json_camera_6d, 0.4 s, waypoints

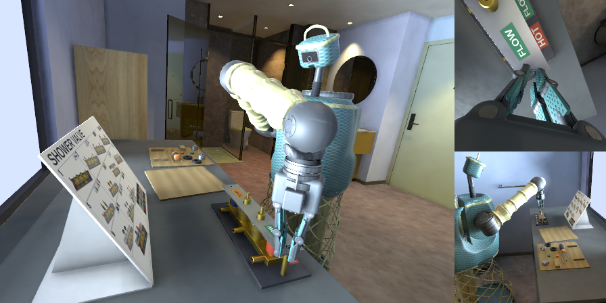R 118 180 439, -9 96 26, 89 19 -41, 14. Base. Camera 364, 9 -96 -25
{"arm": {"position": [0.118, 0.180, 0.439], "rotation": [0.445, -0.193, 0.875, 0.891, 0.191, -0.411], "gripper": 0.014}, "base": [0.000, 0.000, 0.000]}

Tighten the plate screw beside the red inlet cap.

{"arm": {"position": [0.130, 0.184, 0.440], "rotation": [-0.429, -0.273, 0.861, 0.900, -0.041, 0.435], "gripper": 0.014}, "base": [0.000, 0.000, 0.000]}
